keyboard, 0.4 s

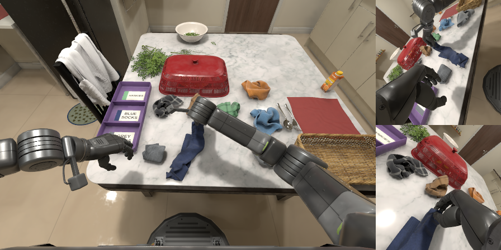R 43 572 440, 0 100 -1, 13 0 99, 0, tips 17 44 122, 22 59 126, 4 58 125, -12 53 122, -28 55 109. L -216 499 225, 1 100 0, -71 0 -71, 39, tips 15 -19 124, 21 -74 125, 4 -74 125, -13 -75 122, -28 -76 109. Base. Head 0 52. Camera 644, 0 80 60, 100 0 0

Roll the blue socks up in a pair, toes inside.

R> a8 r52 s31 thumb 0 1 -1 middle 1 -1 0 ring 0 -1 0 little 0 -1 0
